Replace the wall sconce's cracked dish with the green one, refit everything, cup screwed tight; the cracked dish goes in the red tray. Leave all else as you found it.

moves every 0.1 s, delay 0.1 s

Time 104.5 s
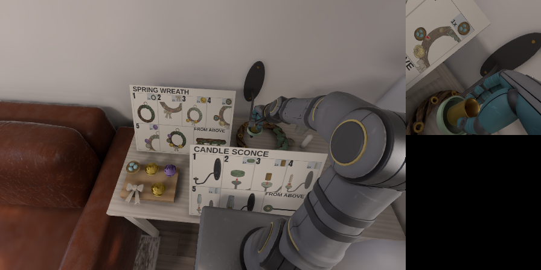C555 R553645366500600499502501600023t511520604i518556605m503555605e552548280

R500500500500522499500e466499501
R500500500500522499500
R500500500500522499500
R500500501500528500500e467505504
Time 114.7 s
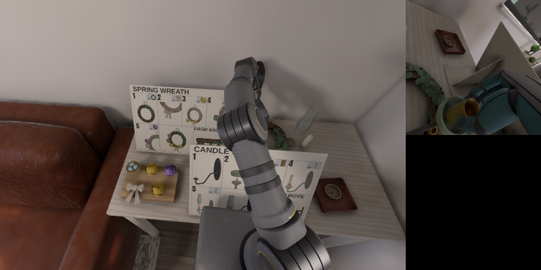C555 R554645365500600500549500413022t514519605i518555606m503554605e523580312

Rt503517495m501495498
Rt501508498i499493498m500498499
Rt499500500i500501500m499500500
Rt500499500m500501500
Rt500498500i500501500m500502500
Rt501498500i500501500m500502500
Rt501497500i500503500m500503500
Rt500495500i500510499m500508500
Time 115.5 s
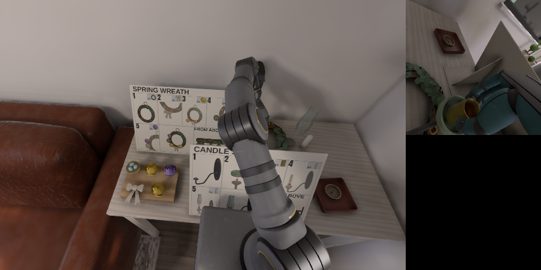C555 R553645365500600500549500413027t513517605i519557606m503557605e523581312

Rt499497500i499508499m501507500
Rt499499500i499504499
Rt499501500
R501500500500485500500i500499500
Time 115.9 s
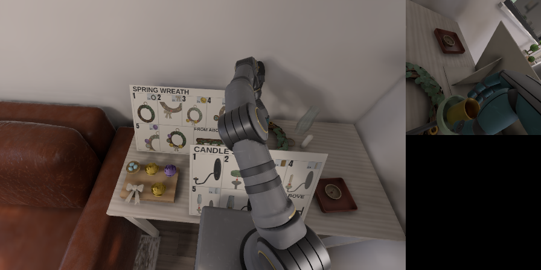C555 R553645365500600500549500413038t513513605i518565605m503564605e523581312

R501499501500462500500
R500499501500443500500
R500499501500435500500
R500499500500433499500
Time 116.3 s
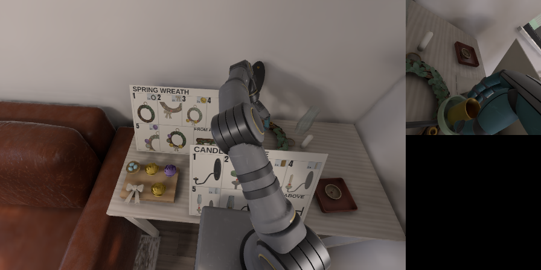C555 R554645366500600500578500438037t513514605i518564605m503564605e518575306

R500499500500432499500
R500499500500432500500
R500500500500432500500
R500500500500433500500
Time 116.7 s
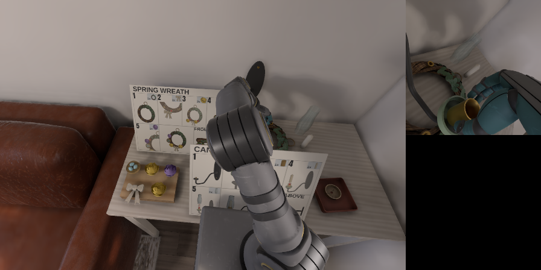C555 R554645366500600500598500519037t513514605i518564605m503564605e517560291

R499501500500435501500
R499500500500444501500
R500499500501458501500
R500498500501470500500
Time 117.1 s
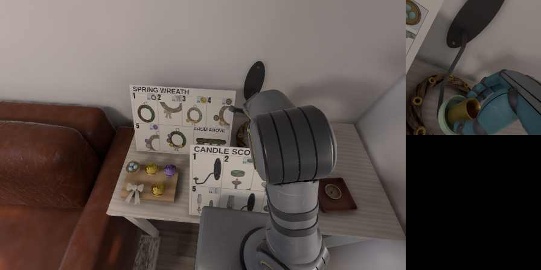C555 R553645366500600499554501584037t513514605i518564605m503564605e531550282

R501499500500477500500
R501500500500478500500
R501500500500479501500
R501499500500478501500e534500498
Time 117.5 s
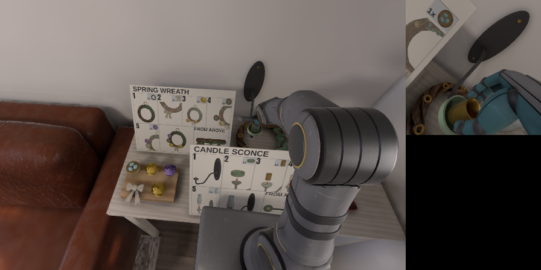C555 R553645366501600499522501598037t513514605i518564605m503564605e542548281

R500499500500477501500
R500499501500476501500
R500499501500476501500e534506499
R500499501500476501500
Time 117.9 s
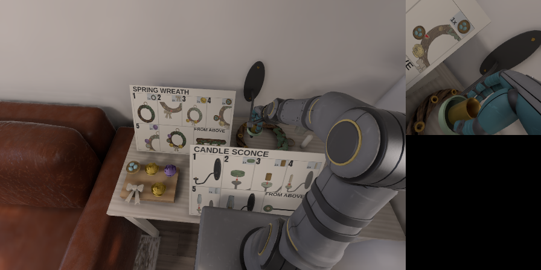C555 R553645366501600499493501600037t513514605i518564605m503564605e555548280

R499500501500475501500
R500500500500463500500e539516504
R500500500500449500500
R501499500500438501500
